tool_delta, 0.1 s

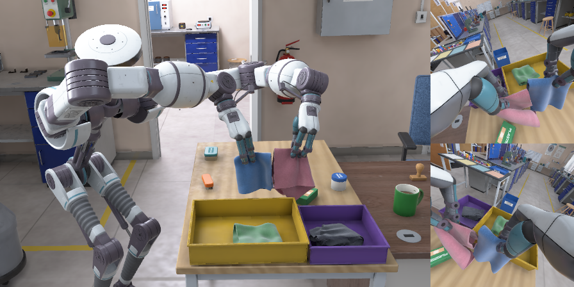R 94 551 1259, 26 96 2, 8 0 -100, 2, tips 21 39 154, 29 62 154, 5 60 154. L 249 548 1273, -25 97 -2, -9 0 100, 0, tips 24 -38 153, 31 -58 154, 6 -54 152. Base. Camera 757, -1 37 93, 100 3 0

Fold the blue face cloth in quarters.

R499500499500500500498t504533488i499480491m502492495 L501500500500500500500t501470490i498516492m501503497 B500502496
